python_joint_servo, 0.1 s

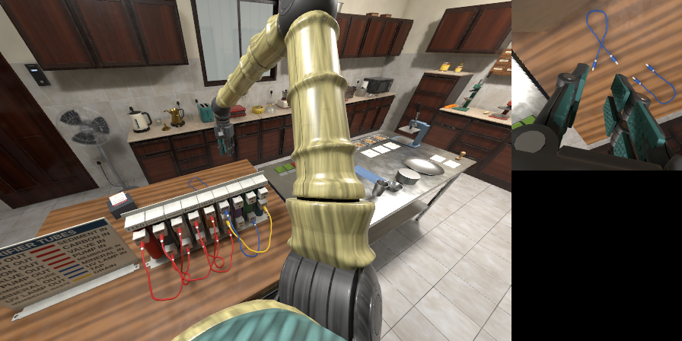R joints 153 33 -13 94 -28 -53 61, 685 -607 393, -1 0 -100, 95 32 -1, 30. Torso joints 823. Base. Head -54 36. Camera 101 -70 843, 48 -65 -59, -81 -59 0
arm.servo_j([2.665, 0.584, -0.228, 1.646, -0.497, -0.920, 1.067])
arm.gripper.move(0.030)
torso.move(0.823)
base.move(0.000, 0.000, 0.000)
head.move(-0.936, 0.636)

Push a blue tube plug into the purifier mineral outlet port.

arm.servo_j([2.590, 0.613, -0.217, 1.639, -0.516, -0.853, 1.071])
